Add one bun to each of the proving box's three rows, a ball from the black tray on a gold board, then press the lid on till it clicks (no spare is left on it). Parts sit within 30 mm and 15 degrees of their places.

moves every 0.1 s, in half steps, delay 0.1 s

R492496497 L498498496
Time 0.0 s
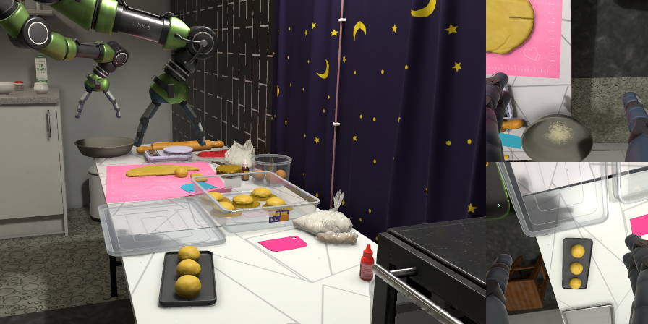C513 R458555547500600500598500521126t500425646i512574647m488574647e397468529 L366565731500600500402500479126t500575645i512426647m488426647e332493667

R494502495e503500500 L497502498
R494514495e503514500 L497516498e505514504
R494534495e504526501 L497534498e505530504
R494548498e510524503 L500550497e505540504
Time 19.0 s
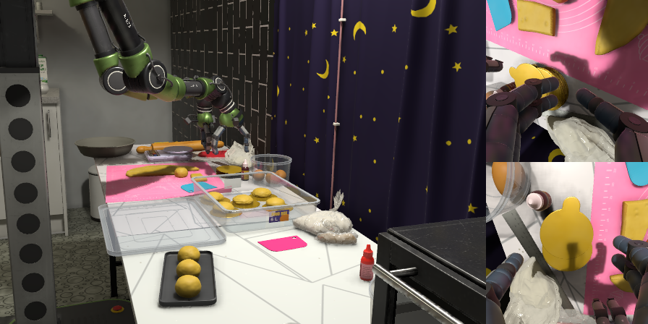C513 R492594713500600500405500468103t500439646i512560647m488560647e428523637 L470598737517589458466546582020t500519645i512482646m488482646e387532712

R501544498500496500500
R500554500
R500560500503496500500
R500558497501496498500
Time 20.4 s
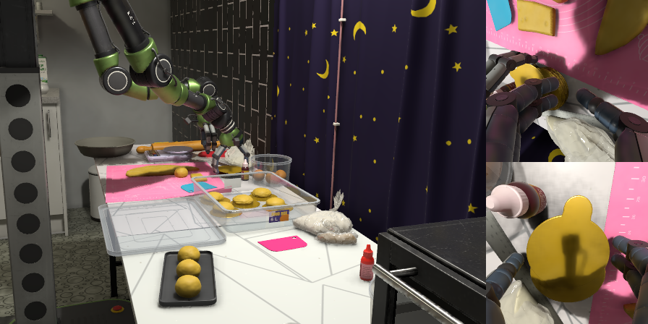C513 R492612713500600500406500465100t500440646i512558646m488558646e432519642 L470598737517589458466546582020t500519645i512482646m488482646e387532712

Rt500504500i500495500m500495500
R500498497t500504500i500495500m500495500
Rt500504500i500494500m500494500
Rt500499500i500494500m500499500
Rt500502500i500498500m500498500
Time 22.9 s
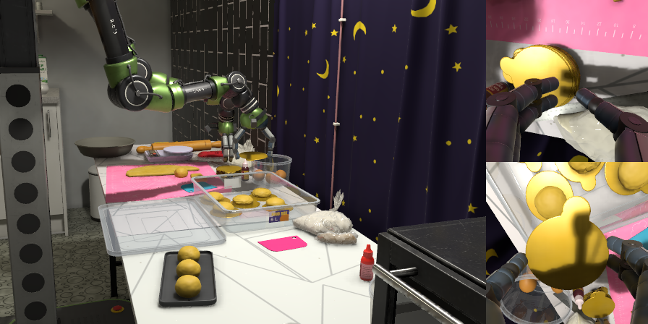C513 R512587658500600501400500496089t500446645i512552647m488552647e421533610 L488607731504598479479522595020t500519645i512482646m488482646e408524710

R541498378498522499500 L497504500
R541500378500520500500 L498504499
R541500378498520499500
R541500378497520500500 L500500493
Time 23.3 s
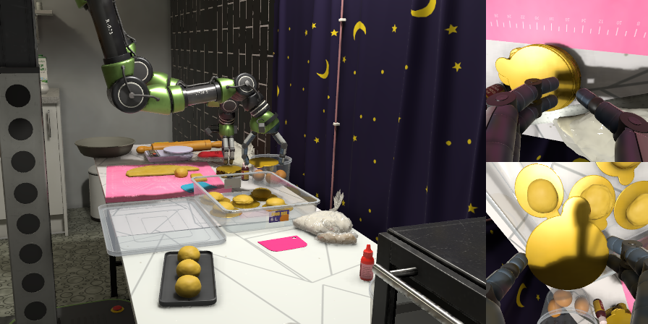C513 R519587636500600501400500509089t500446645i512552647m488552647e421533605 L488609731504598480479521595020t500519645i512482646m488482646e408523710

R541502378498520499500 L501498486
R538510381498520499500 L503498472
R536520387498520499500 L505498464
R531532403498518499500 L504498468
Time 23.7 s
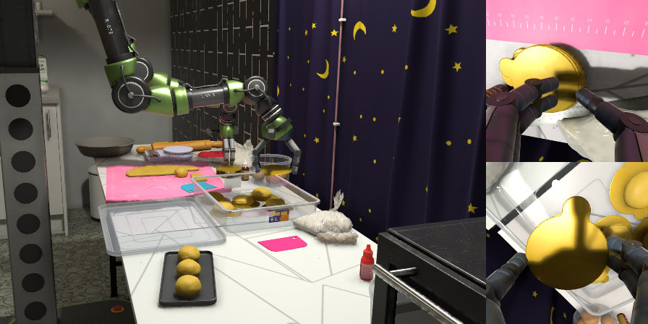C513 R527588613500600501402500522089t500446645i512552647m488552647e425533602 L488609729504598480478521595020t500519645i512482646m488482646e409523709

R525538421498516499500 L503500480
R517534445498512499500
R510526464498508499500
R503514482 L497500500
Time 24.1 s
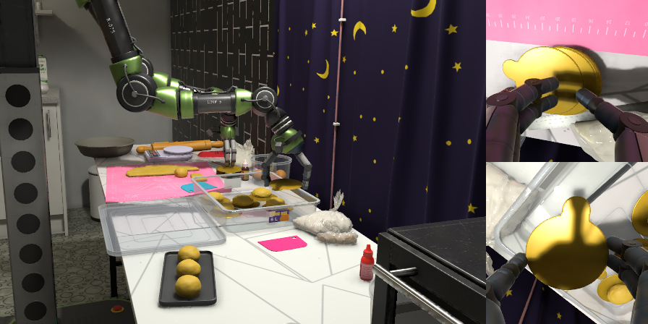C513 R533594597500600500405500532089t500446645i512552647m488552647e429532599 L490609724504598480479520596020t500519645i512482646m488482646e409523707

hold
Lt500500501
hold
hold
hold
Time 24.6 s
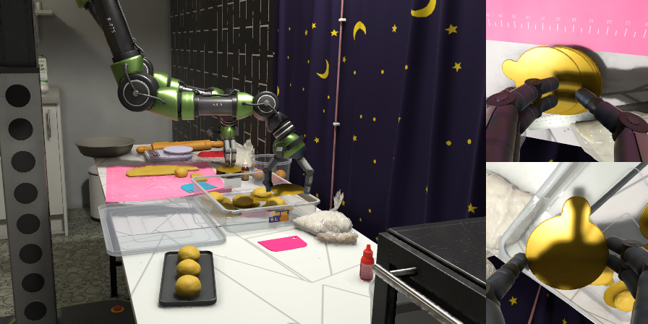C513 R533596595500600500406500533089t500446645i512552647m488552647e430531599 L490609724504598480479520596019t500518646i512482646m488482646e409523707

hold
R498498503
Lt500501500
R498498503 Lt500502500
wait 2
Lt500502501
hold
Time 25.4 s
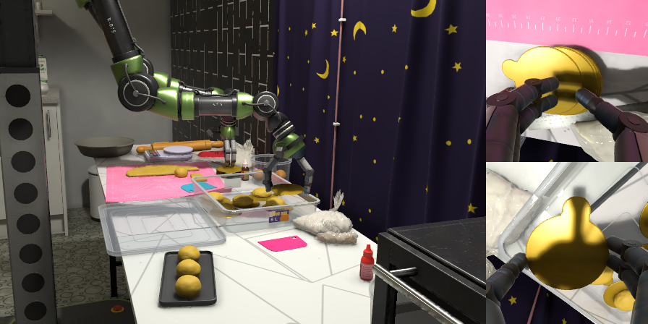C513 R533596596500600500406500533089t500446645i512552647m488552647e430531599 L490609724504598480479520595019t500519645i512482646m488482646e409523707

R497504500 L498500496
R497516500 L501500486
R497532500 L503500480
R500548500 L504500475
R500558500 L500494480498500499500
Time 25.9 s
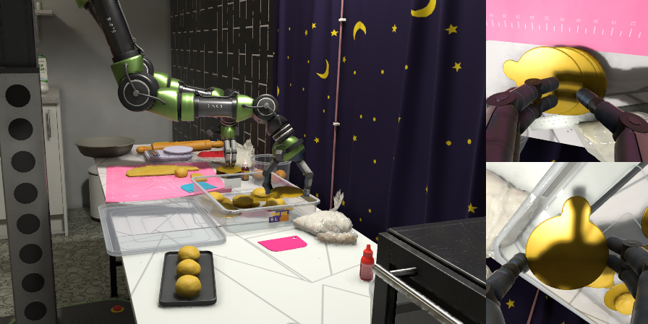C513 R533599596500600500406500533089t500446645i512552647m488552647e431531599 L490609722504598480479520596021t500520646i512482646m488482646e410523707

R499560502 L495486494
R497552500 L476472512492496497500t500499500
R496540502 L448456528484488495500
R496526502 L415454538475482493500
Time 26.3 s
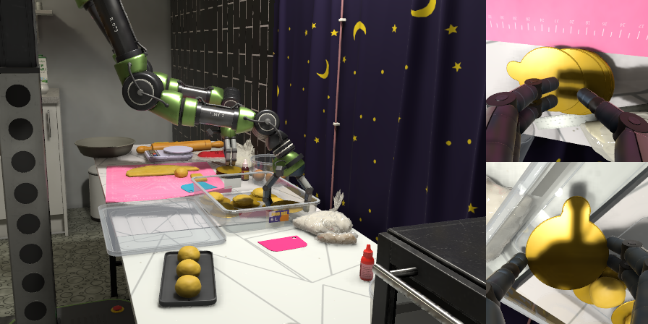C513 R533610596500600500406500533089t500446645i512552647m488552647e433530599 L489606721505598479478522595021t500520646i512482646m488482646e407524706

R494514501 L395460545470480490500
R497506500t500502500i500498500m500498500 L397474542470480490500
R498502499t500499500i500500501m500500501 L416484534476484492500
R498494499t500499500i500502500m500502500 L446492521484490495500
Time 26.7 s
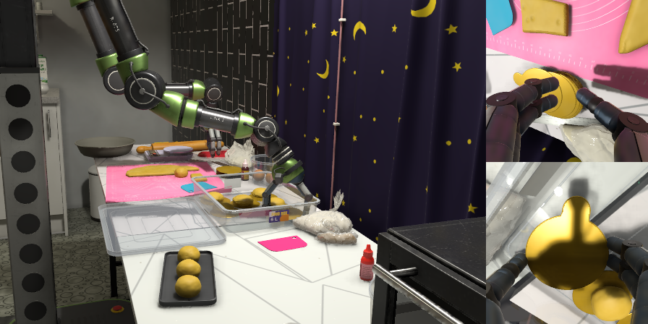C513 R533614596500600500406500533089t500445645i512552647m488552647e435530599 L473599728514592464469539587020t500520646i512482646m488482646e388532708

R498482499t500497500i500503500m500503500 L471498511
R499460502t500496500i500504500m500504500
R497434508m500504500
R492414517500496500500t500496500i500505500m500505500
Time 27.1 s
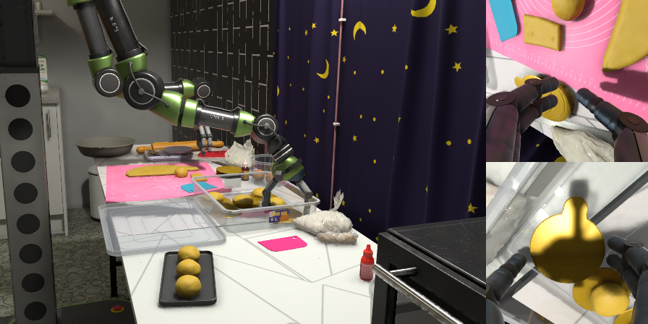C513 R533611596500600500406500533095t500442645i512555647m488555647e433530599 L466598730518589458466545582020t500520646i512482646m488482646e382533708

R486400532500492500500
R478404551502488501500
R473420575502484501500
R467444593500482503500
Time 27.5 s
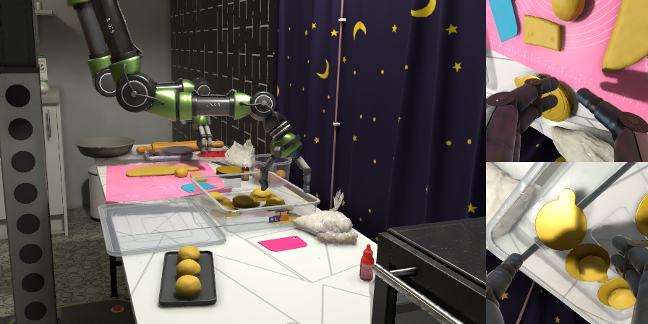C513 R531595601501600500404501529103t500439645i512559647m488559647e428532600 L466598730518589458466545582020t500520646i512482646m488482646e382533708

R461466606499480502500
R458482614500480500500
R456492620500480500500
R455496622502480501500
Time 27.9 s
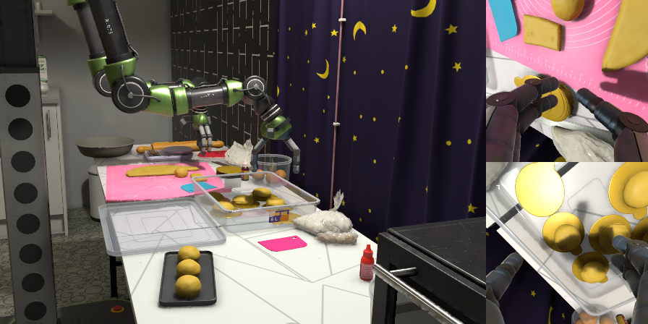C513 R525587620500600499402500517103t500439645i512559647m488560647e423533603 L466598730518589458466545582020t500520646i512482646m488482646e382533708

R455500622502480501500
R455500622502480501500
R455500622502482501500
R456498623502480501500
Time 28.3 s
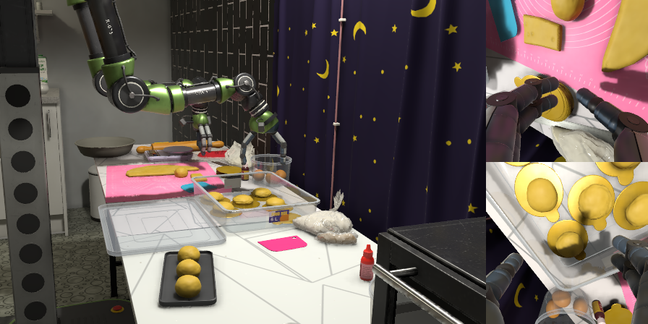C513 R517587642500600499400500505103t500439645i512559647m488560647e421533607 L466598730518589458466545582020t500520646i512482646m488482646e382533708

R456498623503480500500
R456498623503480500500
R455498622500480500500
R455498622500480500500
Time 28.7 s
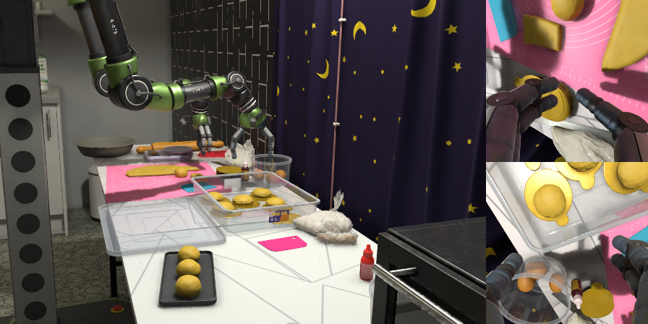C513 R509587665500600500400500492103t500439645i512559647m488560647e422532612 L466598731518589458466545582020t500520646i512482646m488482646e382533708

R455498622502480501500
R456502620502480501500
R457506618502480501500
R458512614503480500500
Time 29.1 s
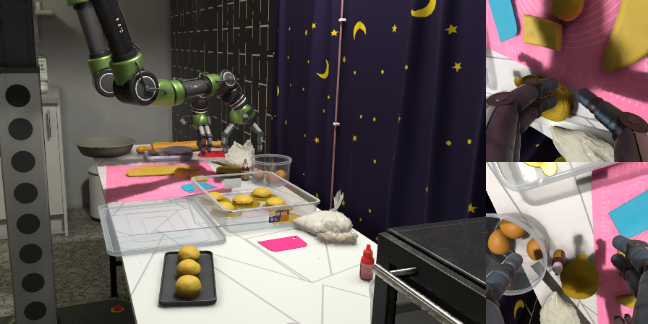C513 R501587687500600499402500480103t500439645i512559647m488560647e424530621 L466598731518589458466545582020t500520646i512482646m488482646e382533708

R461522604503482500500
R467528586503486500500
R474528563500488500500
R484522541500492500500
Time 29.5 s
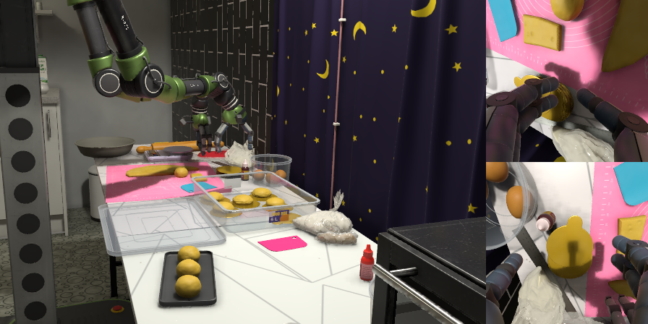C513 R494591707500600500405500469103t500439645i512559647m488560647e427526632 L466599731518589458466545582020t500520646i512482646m488482646e382533708

R490514520
R495504506503498500500
R498500499
hold
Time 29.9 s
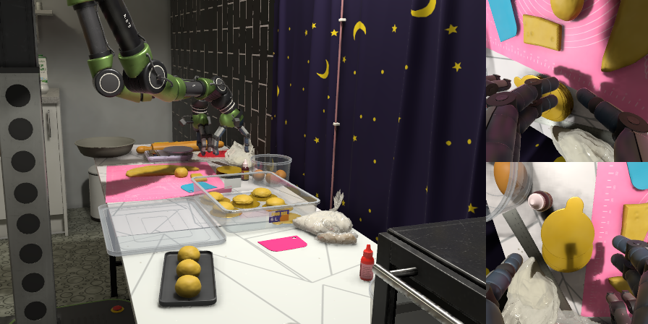C513 R492594713500600499406500465103t500439645i512559647m488560647e428524636 L466599731518589458466545582020t500520646i512482646m488482646e382533708

hold
hold
hold
R498498496
R499498494
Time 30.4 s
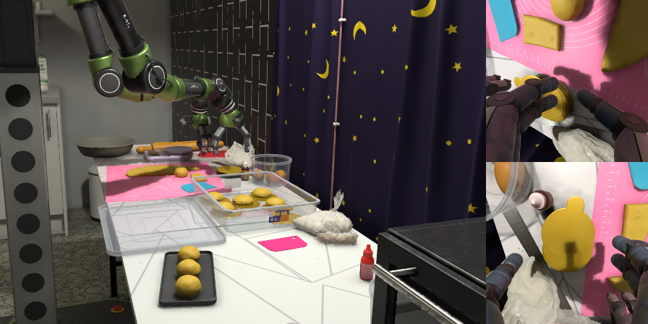C513 R492594713500600500406500465103t500439645i512559647m488560647e428524636 L466599731518589458466545582020t500520646i512482646m488482646e382533708

hold
hold
hold
R498512499
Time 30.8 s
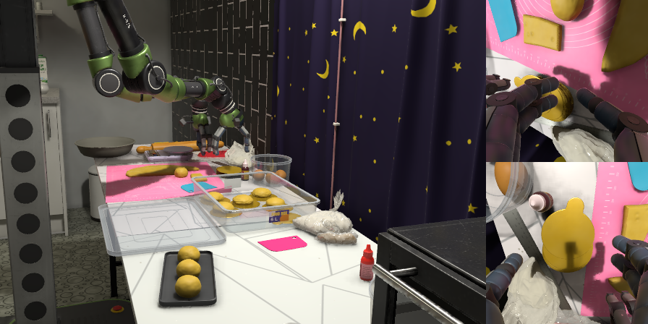C513 R492594712500600500406500465103t500439645i512559647m488560647e427524635 L466598731518589458466545582020t500520646i512482646m488482646e382533708

R498526499500502500500
R498544499500504500500
R498556499500504500500
R498562499500504500500
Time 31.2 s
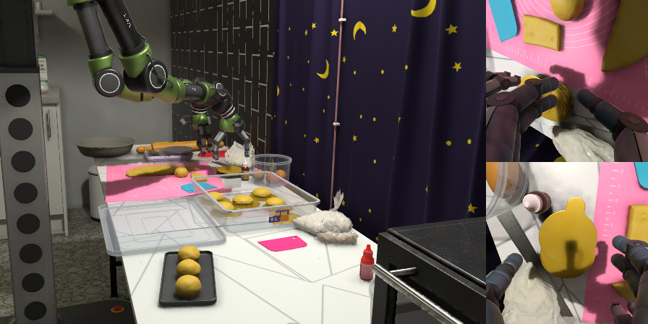C513 R492600712500600500406500466103t500439645i512559647m488560647e428523637 L466598731518589458466545582020t500520646i512482646m488482646e382533708

R498558499
R498544499
R498530499
R497518498
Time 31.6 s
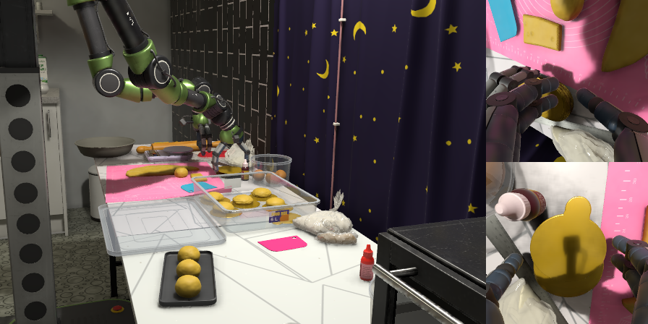C513 R492610713500600500405499468103t500439645i512559647m488560647e431520641 L466599731518589458466545582020t500520646i512482646m488482646e382533708

R497510498
hold
R500500497
R500498497500502500500
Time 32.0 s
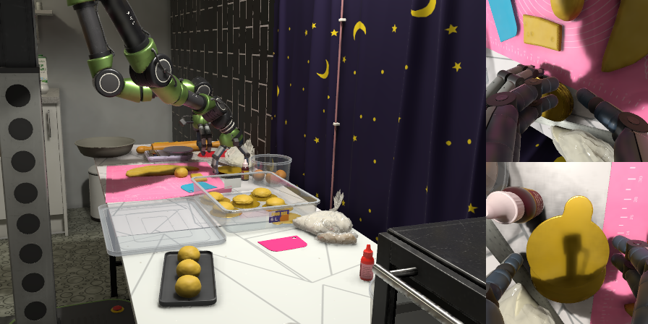C513 R492612713500600500405500468103t500439645i512559647m488560647e432519642 L466598731518589458466545582020t500520646i512482646m488482646e382533708

Rt500505500i500498499m500497499
Rt500506500i500497499
Rt500506501i500496500m500496500
Rt500506500i500495500m500495500
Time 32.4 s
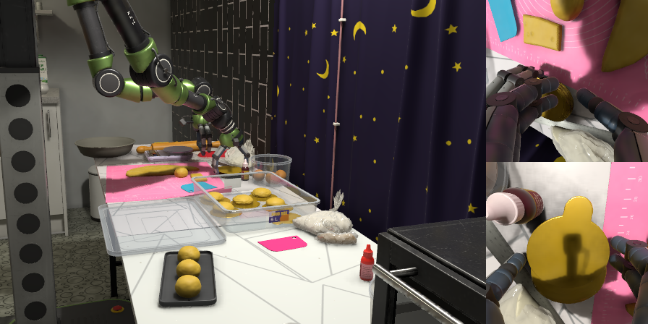C513 R492612713500600500405500468096t500443645i512557646m488557646e432519642 L466599731518589458466545582020t500520646i512482646m488482646e382533708

Rt500505500i500495500m500494500
Rt500505500i500495500m500495500
Rt500501500i500499500m500499500
Rt500504500i500498500m500497500
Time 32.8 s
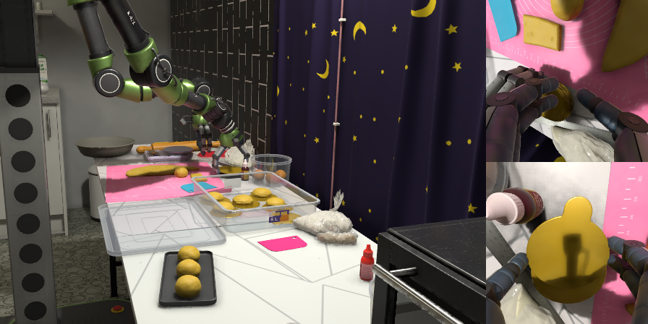C513 R492612713500600500405500468089t500446645i512553646m488554646e432519642 L466598731518589458466545582020t500520646i512482646m488482646e382533708

hold
R500494497t500505501
R500486497i500497501m500496501
R500466497
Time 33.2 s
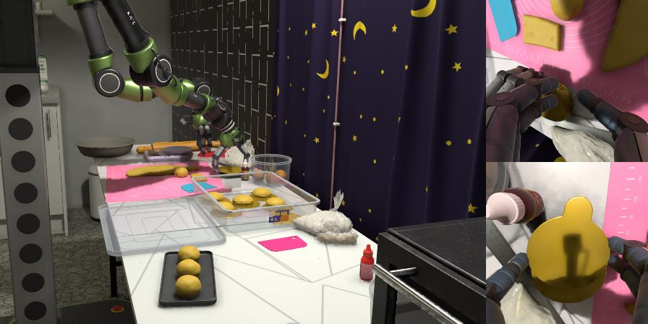C513 R492612713500600500405500468089t500447645i512554646m488554646e432519642 L466599731518589458466545582020t500520646i512482646m488482646e382533708

R500446497
R500424490
R501412478500502500500
R506412456500508500500
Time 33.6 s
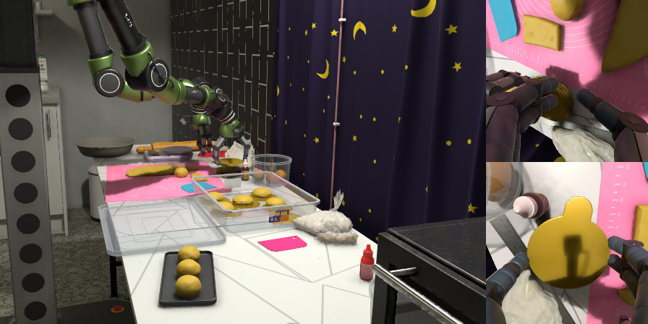C513 R492601712500600500405500468089t500447646i512554647m488554647e429522638 L466599731518589458466545582020t500520646i512482646m488482646e382533708

R513422434500512500500
R518446408500516500500 L504498498
R522466389500518500500 L511498499503502502500
R524484377499520502500 L534496501512508504500
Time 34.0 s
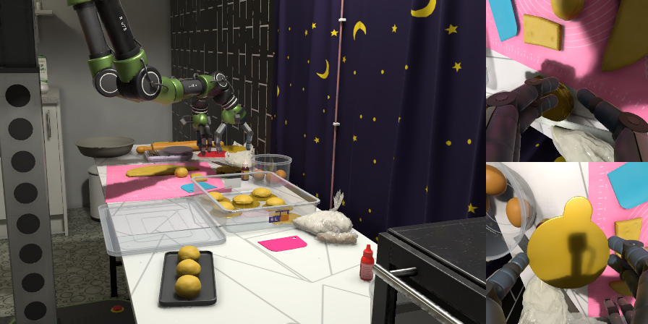C513 R495589699500600500403500476089t500447646i512554647m488554647e425528628 L467598731518589458466545582020t500520646i512482646m488482646e382533708

R526492371499520502500 L559496502520514507500
R526498371497520500500 L583506503527518508500
R526500371498520499500 L590522501530520510500
R526500371498522499500 L577540498527518508500
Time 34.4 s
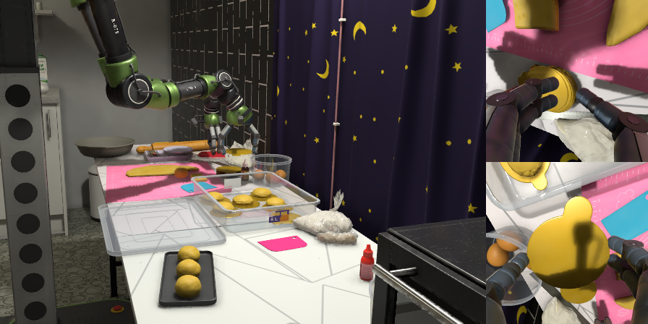C513 R500587676500600500401500488089t500447646i512554647m488554647e420532616 L478599732510594468472533590020t500520646i512482646m488482646e392530710

R524500370500522500500 L556546495521514506500
R523500371500520500500 L529538495513508503500
R523498371498520499500 L512524494
R524498373498520499500 L502512497
